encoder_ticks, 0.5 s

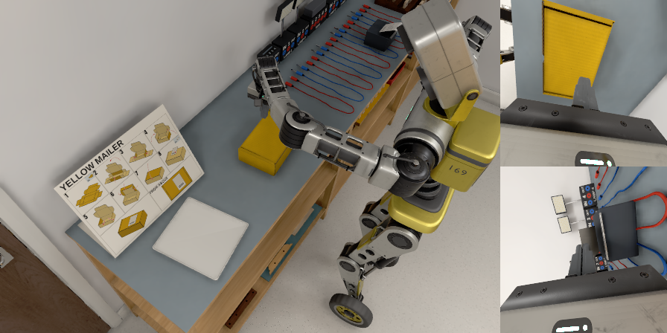R joints 48 91 -119 56 -87 -62 121, 318 -770 120, 94 -32 -7, -7 0 -100, 0. L joints 97 11 -101 59 101 -86 -41, 556 66 168, 0 0 -100, 100 4 0, 0. Torso joints 469. Base. Camera 70 925 1184, 32 -50 -80, -85 -53 0
2589,3083,692,2680,1062,1348,3423,0,3154,2175,897,2717,3197,1075,1577,0,469,0,0,2048

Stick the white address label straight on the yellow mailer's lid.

2633,3215,798,3038,1052,1434,3164,0,3154,2175,897,2717,3197,1075,1577,1,469,0,0,2048
